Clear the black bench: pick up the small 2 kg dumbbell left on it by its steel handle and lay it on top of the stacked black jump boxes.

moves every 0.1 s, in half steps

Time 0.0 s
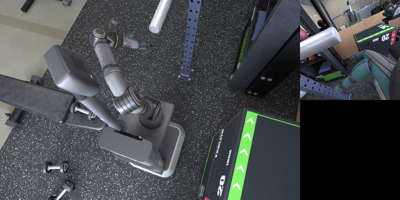C569 R469699403552544573570526434080t513490603i518589604m503590605e458679316

R502500501
R504502502
R504508502e500508500
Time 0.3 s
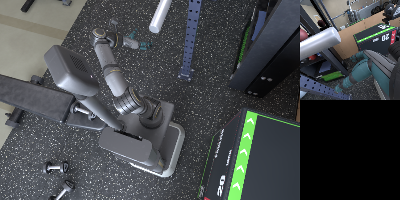C569 R469699403552544573570526434080t513490603i518589604m503590605e458679316

R504518502e500520500
R502530501e500532500
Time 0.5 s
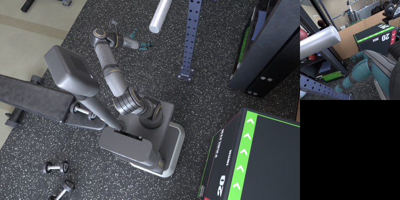C569 R470700403553544573570526434080t513490603i518589604m503590605e458680316

R502542501e500544500
R502554501e500552500
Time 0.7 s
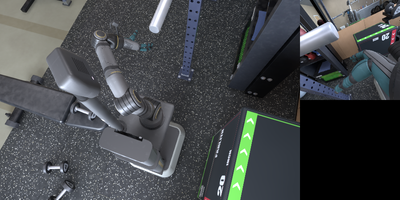C569 R469703403553544573570526434080t513490603i518589604m503590605e458683316

R504564502e500558500
R504572502e500560500
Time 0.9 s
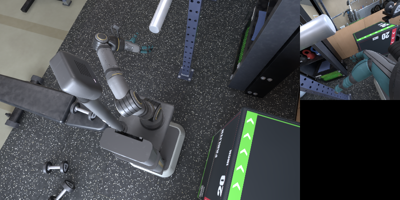C569 R469708403553544573570526434080t513490603i518589604m503590605e458687316

R502568501e500560500
R502562501e500560500
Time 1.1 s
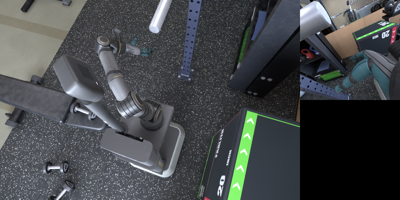C569 R470713403553544573570526434080t513490603i518589604m503590605e458692316

R502558501e500560500
R502558501e500560500
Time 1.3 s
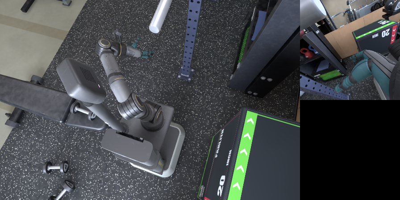C569 R469718403553544573570526434080t513490603i518589604m503590605e458696316

R504560502e500560500
R502562501e500560500
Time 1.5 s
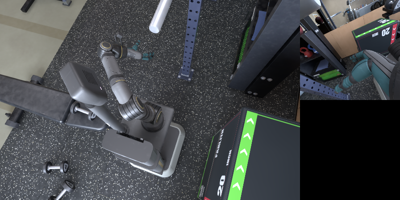C569 R469723403553544573570526434080t513490603i518589604m503590605e458701316

R504560502e500560500
R502560501e500560500
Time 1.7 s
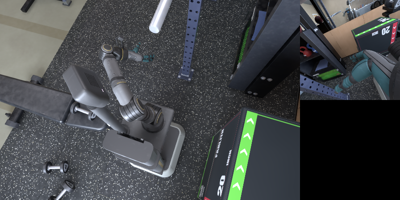C569 R469727403553544573570526434080t513490603i518589604m503590605e458705316

R502558501e500560500
R502558501e500560500
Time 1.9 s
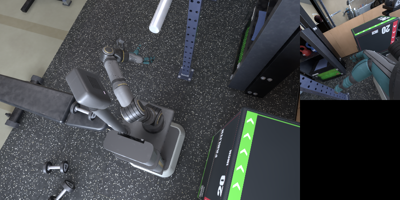C569 R469732403553544573570526434080t513490603i518589604m503590605e458710316

R502560501e500560500
R504558502e500560500
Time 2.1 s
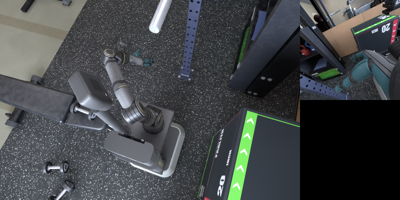C569 R469737403553544573570526434080t513490603i518589604m503590605e458715316

R504560502e500560500
R504558502e500560500
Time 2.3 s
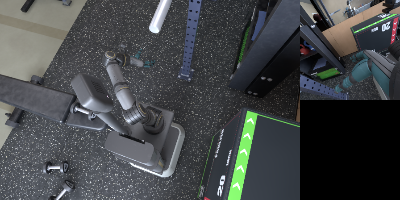C569 R470741403553544573570526434080t513490603i518589604m503590605e458719316

R502558501e500560500
R502558501e500560500
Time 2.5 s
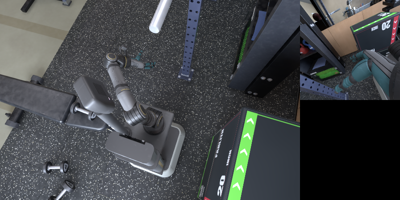C569 R470746403553544573570526434080t513490603i518589604m503590605e458724316

R502558501e500560500
R502560501e500560500
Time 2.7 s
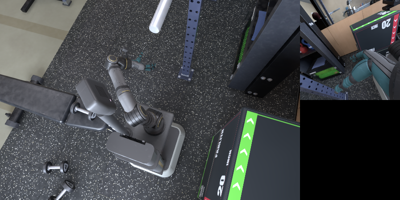C569 R470750403553544573570526434080t513490603i518589604m503590605e458729316

R502560501e500560500
R502560501e500560500
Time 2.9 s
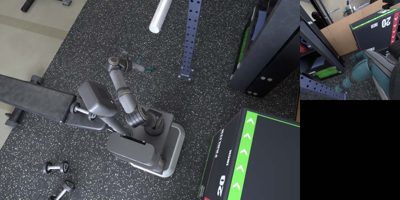C569 R470755403553544573570526434080t513490603i518589604m503590605e458733316

R502558501e500560500
R502554501e500560500
